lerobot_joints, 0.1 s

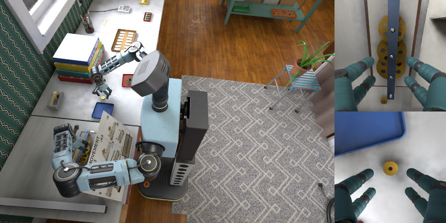R joints 74 58 -100 81 -96 64 -141, 518 -366 29, -1 0 -100, 97 -24 -1, 52, tips 18 -34 131, 19 34 131, -19 34 131, -19 -34 131. L joints 96 22 -117 85 97 -65 62, 525 84 107, 0 0 -100, -100 -2 0, 52, tips 19 34 131, 19 -34 131, -19 -34 131, -19 33 131. Torso joints 736. Base. Camera 59 430 1166, -1 -53 -85, -99 -9 7
{"right_j1.pos": 73.6, "right_j2.pos": 58.1, "right_j3.pos": -99.5, "right_j4.pos": 80.8, "right_j5.pos": -95.9, "right_j6.pos": 64.5, "right_j7.pos": -141.1, "right_grip.pos": 47, "right_thumb_x.pos": 18.4, "right_thumb_y.pos": -34.3, "right_thumb_z.pos": 130.9, "right_index_x.pos": 18.6, "right_index_y.pos": 34.0, "right_index_z.pos": 130.8, "right_middle_x.pos": -18.6, "right_middle_y.pos": 33.9, "right_middle_z.pos": 131.0, "right_ring_x.pos": -18.6, "right_ring_y.pos": -33.8, "right_ring_z.pos": 131.1, "left_j1.pos": 96.2, "left_j2.pos": 21.8, "left_j3.pos": -116.9, "left_j4.pos": 85.4, "left_j5.pos": 96.7, "left_j6.pos": -65.4, "left_j7.pos": 62.4, "left_grip.pos": 46, "left_thumb_x.pos": 18.8, "left_thumb_y.pos": 34.1, "left_thumb_z.pos": 131.2, "left_index_x.pos": 18.6, "left_index_y.pos": -33.7, "left_index_z.pos": 131.1, "left_middle_x.pos": -18.6, "left_middle_y.pos": -33.8, "left_middle_z.pos": 131.3, "left_ring_x.pos": -18.6, "left_ring_y.pos": 33.2, "left_ring_z.pos": 130.8, "t1.pos": 736.4, "forward.pos": 0.0, "left.pos": 0.0, "turn_left.pos": 0.0}

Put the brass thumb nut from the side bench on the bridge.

{"right_j1.pos": 73.4, "right_j2.pos": 57.9, "right_j3.pos": -99.6, "right_j4.pos": 80.6, "right_j5.pos": -96.0, "right_j6.pos": 64.3, "right_j7.pos": -141.1, "right_grip.pos": 47, "right_thumb_x.pos": 18.3, "right_thumb_y.pos": -34.8, "right_thumb_z.pos": 131.0, "right_index_x.pos": 18.6, "right_index_y.pos": 34.4, "right_index_z.pos": 130.6, "right_middle_x.pos": -18.6, "right_middle_y.pos": 33.9, "right_middle_z.pos": 130.6, "right_ring_x.pos": -18.6, "right_ring_y.pos": -34.0, "right_ring_z.pos": 131.1, "left_j1.pos": 98.8, "left_j2.pos": 30.8, "left_j3.pos": -118.6, "left_j4.pos": 89.9, "left_j5.pos": 97.3, "left_j6.pos": -65.3, "left_j7.pos": 56.3, "left_grip.pos": 47, "left_thumb_x.pos": 18.4, "left_thumb_y.pos": 34.9, "left_thumb_z.pos": 131.1, "left_index_x.pos": 18.6, "left_index_y.pos": -34.4, "left_index_z.pos": 131.0, "left_middle_x.pos": -18.6, "left_middle_y.pos": -34.5, "left_middle_z.pos": 131.3, "left_ring_x.pos": -18.6, "left_ring_y.pos": 34.4, "left_ring_z.pos": 130.7, "t1.pos": 738.0, "forward.pos": 0.2, "left.pos": 0.0, "turn_left.pos": 0.0}
